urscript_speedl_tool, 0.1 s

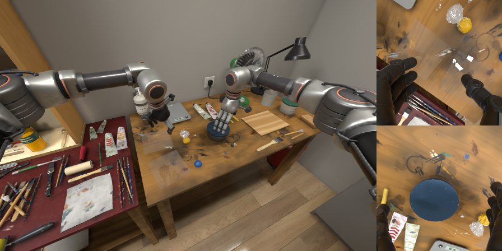R 200 458 563, 1 100 3, -63 3 -78, 126, tips 0 -87 138, 23 82 141, 0 82 142, -23 83 142. L -117 420 481, -2 97 26, 78 17 -60, 69, tips 0 44 145, 23 -43 147, 0 -43 147, -23 -43 146. Base. Head 0 41. Camera 1396, 0 65 76, 100 0 0

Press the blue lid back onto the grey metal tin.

speedl(in_tool([0.114, 0.030, -0.073, 0.00, 0.00, 0.00]), a=5) # right
rq_move(0) # right
set_thumb([0.000, 0.000, 0.000]) # right
set_index([0.000, 0.000, 0.000]) # right
set_middle([0.000, 0.000, 0.000]) # right
set_ring([0.000, 0.000, 0.000]) # right
speedl(in_tool([0.000, 0.000, 0.000, 0.00, 0.00, 0.00]), a=5) # left
rq_move(114) # left
set_thumb([0.000, 0.000, 0.000]) # left
set_index([0.000, 0.000, 0.000]) # left
set_middle([0.000, 0.000, 0.000]) # left
set_ring([0.000, 0.000, 0.000]) # left
set_base([0.000, 0.000, 0.00])
set_head([0.00, 0.00])
